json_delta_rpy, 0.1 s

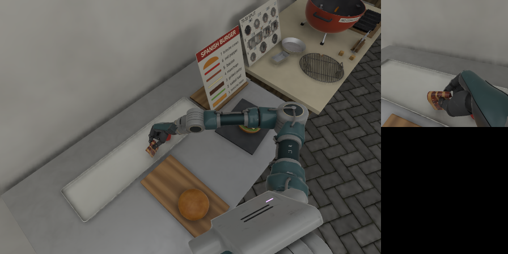R 543 -117 73, -6 57 -82, 99 11 0, 0, tips 16 44 123, 16 60 125, 7 45 63, -10 43 56, -22 42 51. Base. Camera 127 94 878, 40 -40 -83, -66 -75 4

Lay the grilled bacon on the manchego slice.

{}
